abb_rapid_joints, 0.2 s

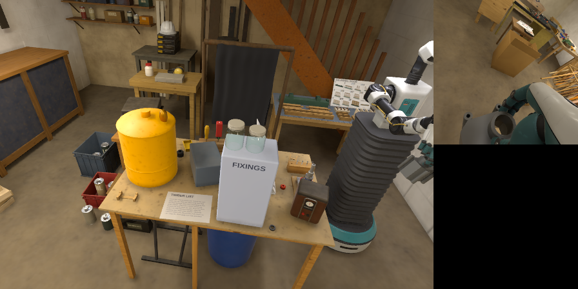R joints 80 -3 58 -17 -103 19, 660 -250 488, 0 0 -100, 91 -42 0, 35, tips 16 21 124, 24 70 125, 7 71 126, -10 43 56, -22 42 51. Torso joints 410. Base. Camera 1489 -1029 1038, -82 -6 -57, -11 99 5
MoveAbsJ [79.6,-2.8,58.5,-17.2,-103.2,18.6], vmax, fine, tool0;
g_MoveTo 34.5;
Set_thumb [16.1,21.3,124.4];
Set_index [23.7,70.2,125.4];
Set_middle [7.3,71.5,125.8];
Set_ring [-10.0,43.3,55.6];
Set_little [-21.9,42.0,50.5];
Set_torso [410.0];
Set_base [0.0,0.0,0.0];

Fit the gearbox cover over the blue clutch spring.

MoveAbsJ [79.8,-2.8,58.1,-17.2,-103.1,18.6], vmax, fine, tool0;
g_MoveTo 19.5;
Set_thumb [18.6,55.5,112.3];
Set_index [21.6,52.0,119.6];
Set_middle [6.1,54.7,119.0];
Set_ring [-10.3,42.7,55.9];
Set_little [-21.4,41.6,50.9];
Set_base [-10.2,-3.3,0.6];
